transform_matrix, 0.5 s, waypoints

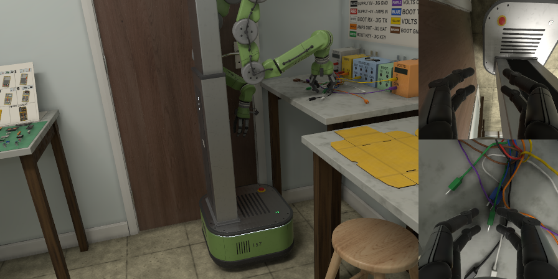R 381 -155 879, 22 37 -90, 86 -51 0, 30, tips 18 -23 147, 18 23 147, -18 23 147, -18 -23 146. L 56 192 600, -25 0 -97, 0 -100 0, 50, tips 18 33 146, 18 -33 146, -18 -33 146, -18 33 146. Base. Camera -407 -1714 1305, 14 93 -35, 98 -19 -10
right matrix: 0.461 0.860 0.216 0.381 0.777 -0.509 0.370 -0.155 0.428 -0.003 -0.904 0.879; gripper: 0.030; thumb: 0.018 -0.023 0.147; index: 0.018 0.023 0.147; middle: -0.018 0.023 0.147; ring: -0.018 -0.023 0.146
left matrix: 0.969 0.001 -0.248 0.056 0.001 -1.000 0.001 0.192 -0.248 -0.001 -0.969 0.600; gripper: 0.050; thumb: 0.018 0.033 0.146; index: 0.018 -0.033 0.146; middle: -0.018 -0.033 0.146; ring: -0.018 0.033 0.146
base: 0.000 0.000 0.000

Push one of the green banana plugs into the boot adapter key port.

right matrix: 0.645 0.754 0.127 0.388 0.733 -0.657 0.176 -0.153 0.216 -0.021 -0.976 0.886; ring: -0.018 -0.022 0.146
left matrix: 0.969 0.001 -0.249 0.056 0.001 -1.000 0.000 0.192 -0.249 0.000 -0.969 0.600; index: 0.018 -0.033 0.147; middle: -0.018 -0.033 0.147; ring: -0.018 0.033 0.147
